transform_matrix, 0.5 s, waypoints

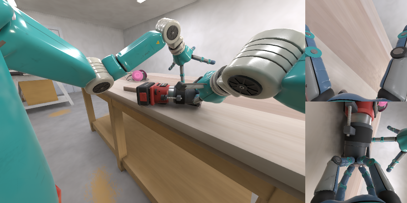R 501 205 1010, 68 60 -43, 68 -29 67, 18, tips 0 -14 121, 11 0 124, 0 17 122, -14 0 123. L 643 330 1077, 79 -5 -61, 61 16 78, 126, tips 0 105 99, 104 0 100, 0 -104 100, -104 0 100. Camera 141 67 1108, 65 68 -35, 72 -69 0
right matrix: -0.278 0.682 0.677 0.501 0.747 -0.290 0.599 0.205 0.605 0.671 -0.429 1.010; gripper: 0.018; thumb: 0.000 -0.014 0.121; index: 0.011 0.000 0.124; middle: 0.000 0.017 0.122; ring: -0.014 0.000 0.123
left matrix: -0.061 0.609 0.791 0.643 0.986 0.161 -0.048 0.330 -0.156 0.776 -0.611 1.077; gripper: 0.126; thumb: 0.000 0.105 0.099; index: 0.104 0.000 0.100; middle: 0.000 -0.104 0.100; ring: -0.104 0.000 0.100

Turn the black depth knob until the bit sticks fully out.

right matrix: -0.283 0.687 0.670 0.502 0.746 -0.281 0.603 0.206 0.603 0.670 -0.433 1.008; gripper: 0.003; thumb: 0.000 0.008 0.106; index: -0.028 0.000 0.087; middle: 0.000 -0.018 0.094; ring: 0.022 0.000 0.091
left matrix: -0.055 0.574 0.817 0.543 0.987 0.156 -0.043 0.323 -0.152 0.804 -0.575 1.119; index: 0.105 0.000 0.099; middle: 0.000 -0.106 0.098; ring: -0.105 0.000 0.099
